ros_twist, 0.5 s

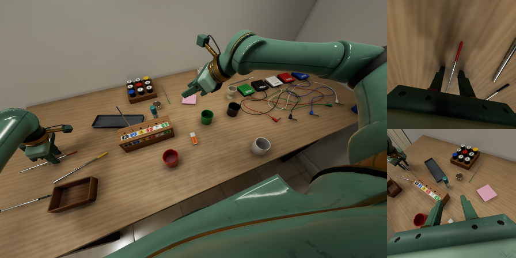R 505 -150 1020, 50 51 -70, 72 -70 0, 42. L 557 418 814, -2 26 -96, -100 -6 0, 32. Base. Camera 153 -27 1312, 53 -21 -82, -37 -93 0

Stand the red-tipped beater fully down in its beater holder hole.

right_twist: {linear: {x: 0.000, y: 0.000, z: 0.000}, angular: {x: 0.00, y: 0.00, z: 0.00}}
right_gripper: {position: 0.042}
left_twist: {linear: {x: 0.000, y: -0.002, z: 0.006}, angular: {x: 0.01, y: 0.00, z: 0.00}}
left_gripper: {position: 0.000}
cmd_vel: {linear: {x: 0.000, y: 0.000}, angular: {z: 0.000}}
